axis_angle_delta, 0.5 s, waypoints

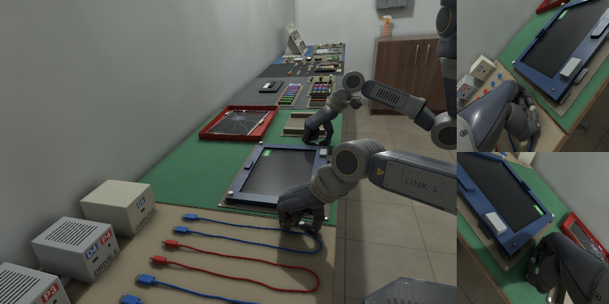R 430 -213 -8, 0 0 -100, 94 34 0, 3, tips 18 33 106, 18 59 107, 7 43 73, -10 40 66, -22 39 59. L 427 219 -7, 0 0 -100, -94 34 0, 4, tips 17 -32 106, 18 -59 108, 6 -43 74, -10 -40 65, -21 -39 59. Base. Camera 357 760 444, 34 -84 -42, -94 -33 -10

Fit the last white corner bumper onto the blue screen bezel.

right position: -0.1 0.1 1.4; rotation: -0.23 0.90 0.37 0.2; gripper: 0.0; thumb: 0.0 0.5 -0.2; index: 0.0 -0.5 -0.1; middle: 0.0 0.0 -0.5; ring: 0.0 0.0 -0.5; little: 0.1 0.1 -0.5
left position: -0.1 -0.1 1.5; rotation: 0.60 0.79 -0.12 0.1; gripper: 0.0; thumb: 0.0 -0.5 -0.2; index: 0.0 0.5 -0.2; middle: 0.0 0.0 -0.5; ring: 0.0 0.0 -0.5; little: 0.0 0.0 -0.5
base: 0.0 0.0 0.0
